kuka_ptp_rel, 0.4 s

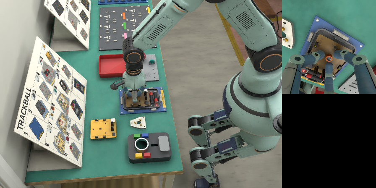R joints -7 24 108 -2 38 92, 442 59 36, -1 0 -100, 12 -99 0, 24, tips 0 -20 147, 17 10 147, -17 10 147. Torso joints 189. Base. Camera 385 809 972, 3 -63 -78, -100 -5 1

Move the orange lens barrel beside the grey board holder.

GRIP(0.0)
SET_thumb({thumb_x 0.0, thumb_y 8.3, thumb_z -0.6})
SET_index({index_x -7.1, index_y -3.8, index_z -0.2})
SET_middle({middle_x 7.8, middle_y -4.8, middle_z 0.1})
